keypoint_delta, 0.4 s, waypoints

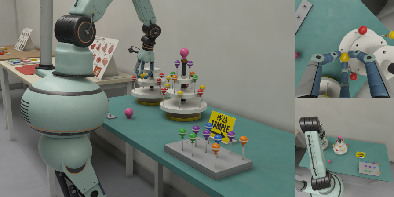R -30 333 1827, -19 95 23, 78 0 62, 21, tips 0 -19 146, 16 9 146, -16 9 146. Base. Camera 499, 0 24 97, 100 0 0

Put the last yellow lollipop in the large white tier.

R500504500512500509488500491t500509496i490494494m510494495
